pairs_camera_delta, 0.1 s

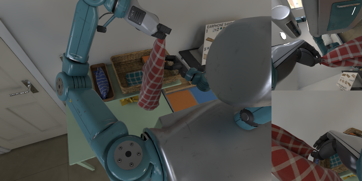R 116 -131 645, -100 1 3, 1 -82 58, 18, tips 15 31 124, 21 64 125, 4 65 125. L 84 -191 441, 64 -9 76, -65 -60 47, 0, tips 16 -44 123, 21 -58 125, 4 -54 124. Base. Camera 1095, 6 -58 -81

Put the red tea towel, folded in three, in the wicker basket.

R: grip=-8 thumb thumb_x=+0 thumb_y=+3 thumb_z=-1 index index_x=+0 index_y=-3 index_z=-1 middle middle_x=+0 middle_y=-4 middle_z=+0 | L: position x=+0 y=+0 z=+0 thumb thumb_x=+2 thumb_y=-16 thumb_z=-7 index index_x=-2 index_y=+13 index_z=-5 middle middle_x=+0 middle_y=+4 middle_z=-2 | base forward=+0 left=+0 turn_left=+0.0
